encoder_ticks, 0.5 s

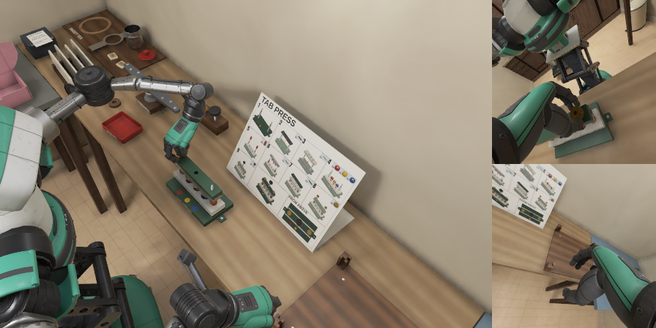R joints 121 94 -87 115 86 -81 22, 439 -412 258, 1 0 -100, 100 -1 1, 50, tips 15 14 124, 24 79 126, 7 79 126, -10 40 66, -21 39 59. L joints 100 37 -89 75 126 -110 -113, 468 169 145, 0 0 -100, 93 37 0, 25, tips 14 -25 125, 24 -65 126, 6 -65 125, -10 -43 56, -22 -42 51. Torso joints 246. Base. Camera 313 -658 1064, 27 58 -77, 91 -42 0
3426,3120,1059,3360,3026,1130,2297,50,15,14,124,24,79,126,7,79,126,-10,40,66,-21,39,59,3188,2471,1036,2904,3477,791,766,25,14,-25,125,24,-65,126,6,-65,125,-10,-43,56,-22,-42,51,246,0,0,2048

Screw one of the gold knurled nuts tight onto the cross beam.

3429,3119,1062,3358,3028,1126,2296,50,15,14,124,24,79,126,7,79,126,-10,40,66,-21,39,59,3211,2700,1019,3140,3485,1178,1310,36,15,-21,125,24,-72,126,6,-72,125,-10,-42,60,-22,-41,55,244,0,0,2048
